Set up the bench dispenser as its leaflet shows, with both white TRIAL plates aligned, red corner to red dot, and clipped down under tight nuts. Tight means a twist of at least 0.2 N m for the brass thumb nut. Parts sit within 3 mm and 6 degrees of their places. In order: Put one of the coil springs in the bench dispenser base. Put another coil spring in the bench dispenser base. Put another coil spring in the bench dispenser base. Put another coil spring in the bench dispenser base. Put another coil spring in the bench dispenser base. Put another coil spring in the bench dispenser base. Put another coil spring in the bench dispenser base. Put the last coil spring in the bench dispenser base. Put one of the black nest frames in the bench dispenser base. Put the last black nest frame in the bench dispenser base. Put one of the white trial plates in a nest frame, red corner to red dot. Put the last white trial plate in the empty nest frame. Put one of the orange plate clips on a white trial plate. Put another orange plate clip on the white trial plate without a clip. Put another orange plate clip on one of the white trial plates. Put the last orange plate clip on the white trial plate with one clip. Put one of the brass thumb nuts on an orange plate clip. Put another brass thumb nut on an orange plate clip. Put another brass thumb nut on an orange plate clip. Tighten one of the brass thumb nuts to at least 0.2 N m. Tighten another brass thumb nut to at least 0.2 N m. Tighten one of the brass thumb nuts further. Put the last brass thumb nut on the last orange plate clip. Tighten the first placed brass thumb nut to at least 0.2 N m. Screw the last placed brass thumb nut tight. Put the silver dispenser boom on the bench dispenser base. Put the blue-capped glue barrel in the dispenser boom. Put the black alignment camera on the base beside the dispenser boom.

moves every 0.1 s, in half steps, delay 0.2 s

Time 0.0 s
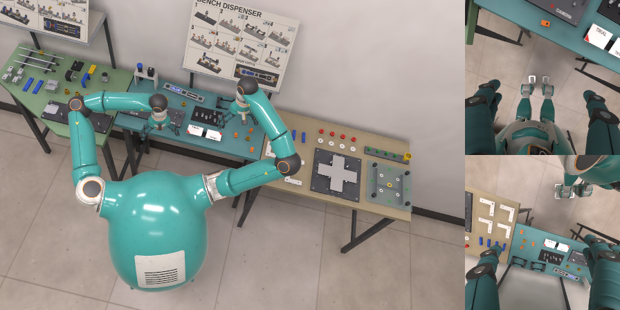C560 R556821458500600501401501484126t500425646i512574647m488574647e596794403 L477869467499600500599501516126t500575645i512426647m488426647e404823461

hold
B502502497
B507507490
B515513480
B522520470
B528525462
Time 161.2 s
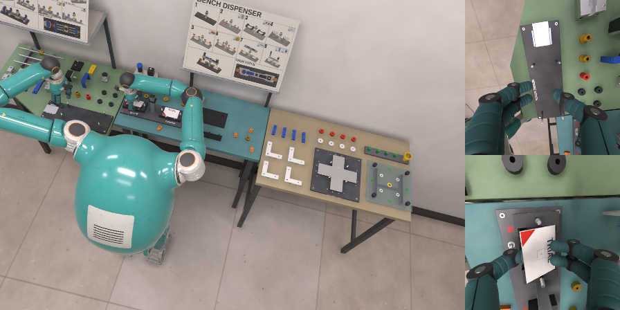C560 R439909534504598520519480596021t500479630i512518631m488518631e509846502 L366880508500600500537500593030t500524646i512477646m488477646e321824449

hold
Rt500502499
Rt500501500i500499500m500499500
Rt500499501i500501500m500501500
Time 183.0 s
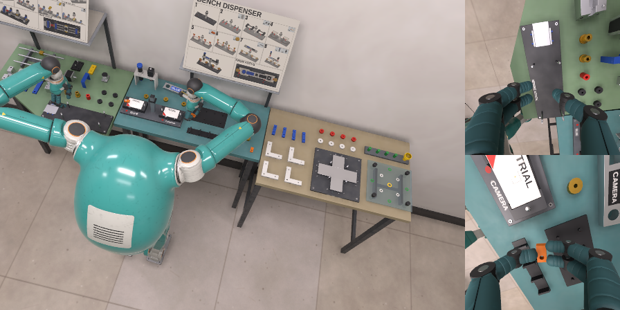C560 R506901519501600502539498592011t500484629i512512631m488513630e567847480 L366880508500600500537500593030t500524646i512477646m488477646e321823449

R469506508500480500500
R483506504500488500500
R490504502
R496502502501498501500
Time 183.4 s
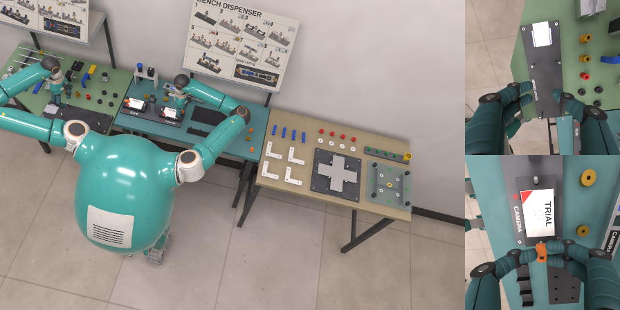C560 R496902522501600502520498598011t500484629i512512631m488513630e562848485 L366880508500600500537500593030t500524646i512477646m488477646e321823449

hold
hold
hold
hold
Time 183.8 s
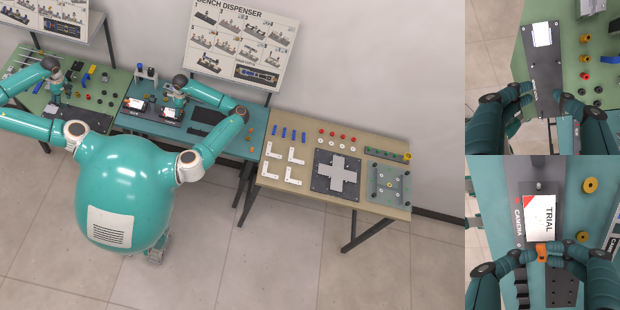C560 R495902522500600503517497598011t500484629i512512631m488513630e561849486 L366880508500600500537500593030t500524646i512477646m488477646e321823449

R499506499494500500500
R496512499492500501500
R497514500
R500514500
hold
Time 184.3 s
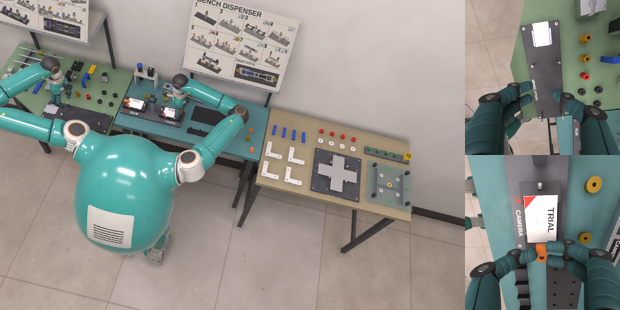C560 R494904522500600500517500599011t500484629i512512631m488513630e560850486 L366880508500600500537500593030t500524646i512477646m488477646e321823449

R500502500
hold
hold
R500508500
R500516500
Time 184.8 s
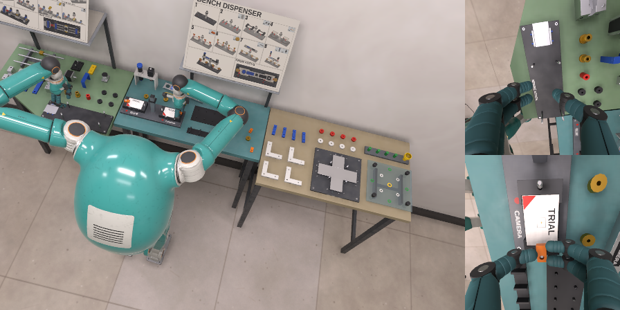C560 R494906522500600499517501599011t500484629i512512631m488513630e560851486 L366880508500600500537500593030t500524646i512477646m488477646e321823449

R500516500
R500512500
R500508500t500501500i500499500m500499500
Rt500499500i500501500m500501500
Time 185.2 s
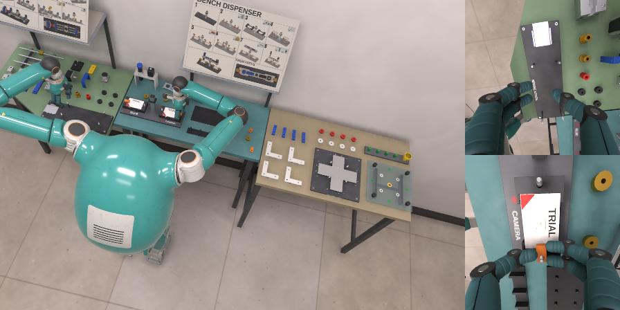C560 R495908522500600499517501599011t500484629i512512631m488513630e560852486 L366880508500600500537500593030t500524646i512477646m488477646e321823449

Rt500498500i500503500m500503500
Rt500496500i500504500m500504500
Rt500496500i500504500m500505500
Ri500504501m500504501
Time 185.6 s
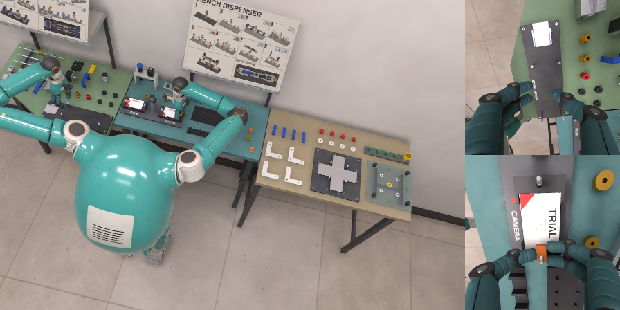C560 R494909522500600499517501599013t500483629i512513630m488514630e560852486 L366880508500600500537500593030t500524646i512477646m488477646e321823449

Rt500497500m500504501
R500500500i500503501
R501490501t500499500i500503501
R506480500500502500500t500501500i500503501m500502501
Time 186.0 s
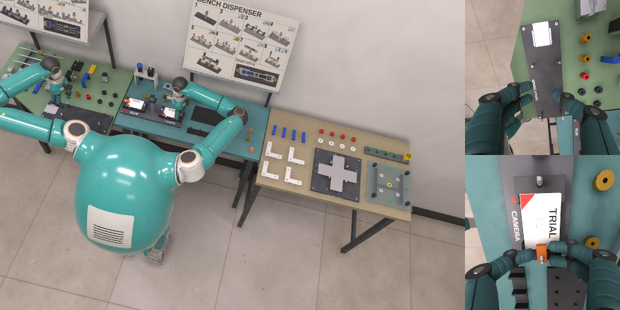C560 R494909522500600499517501599020t500479629i512516630m488517630e560852486 L366880508500600500537500593030t500524646i512477646m488477646e321823449

R524476497500514500500
R549480493500530500500i500501500m500499500
R579492490499546499500i500499500
R601504488499560499500t500500501i500500499m500501500
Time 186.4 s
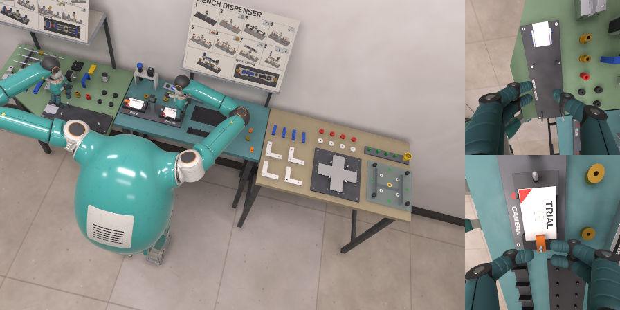C560 R500904521500600500528500596022t500480629i512519631m488519631e564850483 L366880508500600500537500593030t500524646i512477646m488477646e321823449

R614508489501568499500m500501500e571486426
R617510489501570499500e561478425
R618510490499572499500
R617508491500570497500i500501501
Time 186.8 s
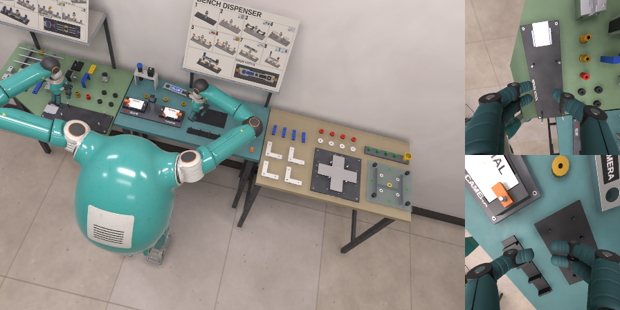C560 R521906518500600500566500575022t500480630i512519630m488519631e575848472 L366880508500600500537500593030t500524646i512477646m488477646e321824449

R618512490500570497500
R617512491501570499500
R617512491501570499500
R617512491501570499500t500499500m500501500
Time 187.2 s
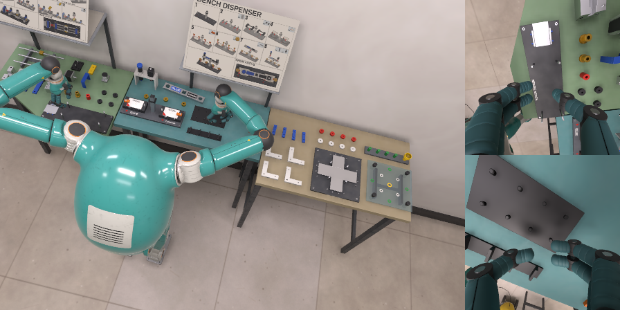C560 R547908516501600499595499530023t500480630i512520631m488519631e586844455 L366880508500600500537500593030t500524646i512477646m488477646e321824449

R611510492501566499500
R601510491500560497500
R583508494500550497500
R562506496501538499500
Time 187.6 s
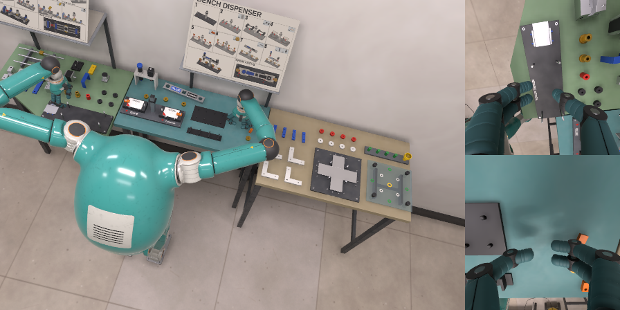C560 R573910513501600500598499479024t500479630i512520631m488520631e590842443 L366880508500600500537500593030t500524646i512477646m488477646e321824449

R542506497501526499500
R527504497500516500500
R515502498500508500500
R507500501500504500500
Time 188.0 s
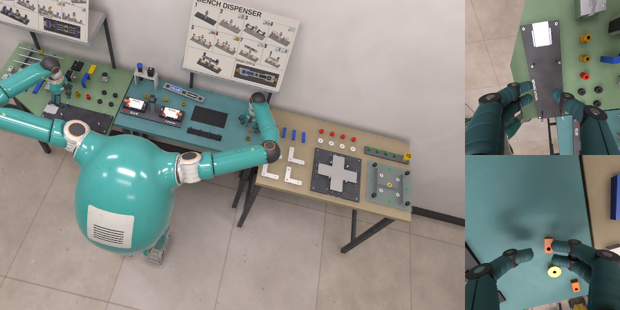C560 R585912512502600500589498454024t500479630i512520631m488520631e591841439 L366880508500600500537500593030t500524646i512477646m488477646e321824449

R503500500
hold
R500500500
hold
hold
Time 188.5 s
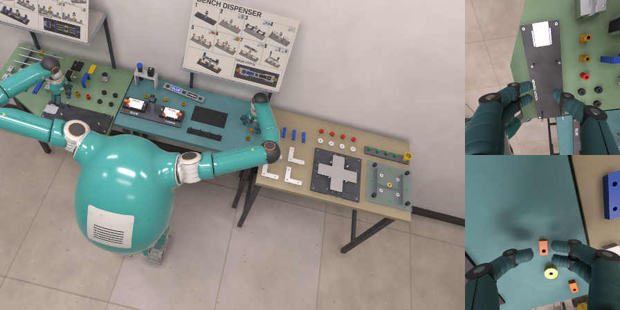C560 R587912512501600499587498451024t500479630i512520631m488520631e591841439 L366880508500600500537500593030t500524646i512477646m488477646e321824449

R508498515
R518494532e495504527
R521492540
R519492538
R514494526
